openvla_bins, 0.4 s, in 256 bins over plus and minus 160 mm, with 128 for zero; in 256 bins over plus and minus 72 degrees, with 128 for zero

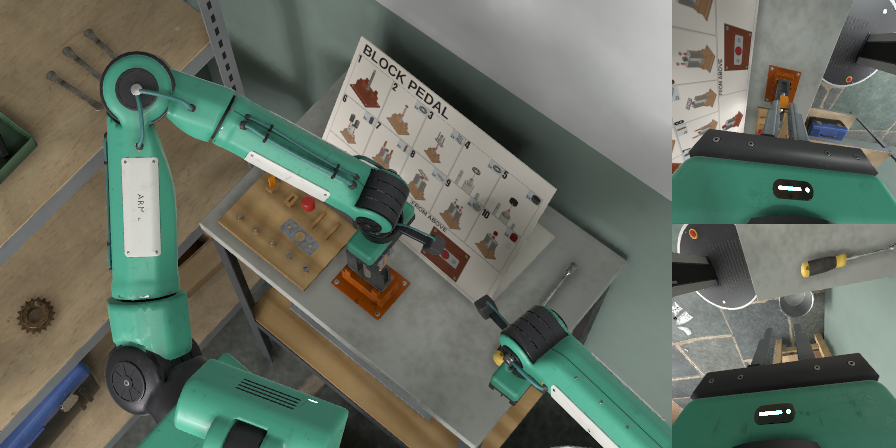R 276 237 1683, 5 40 91, 65 -71 27, 29. L 74 49 1791, 6 39 92, -63 73 -27, 13. Base. Camera 1857, -7 -40 -91

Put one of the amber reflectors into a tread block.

128 128 128 128 128 128 67 128 130 133 128 128 128 0 128 128 128
